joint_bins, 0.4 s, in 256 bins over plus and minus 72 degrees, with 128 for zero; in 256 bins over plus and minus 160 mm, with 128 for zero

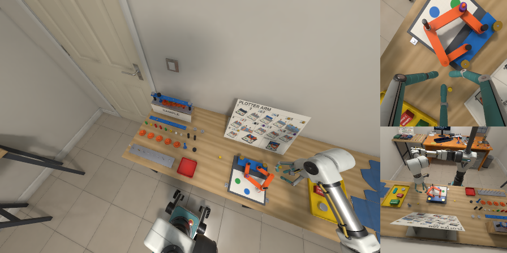R joints 125 65 -93 107 104 -102 27, 590 -369 926, 0 2 -100, 96 28 1, 29, tips 0 -21 199, 18 10 199, -18 11 199. Torso joints 179. Base. Camera 241 22 1678, 44 24 -87, 47 -88 -1

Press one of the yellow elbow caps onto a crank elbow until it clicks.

116 118 127 104 119 136 96 43 128 128 128 128 128 128 128 128 128 128 128 128 128
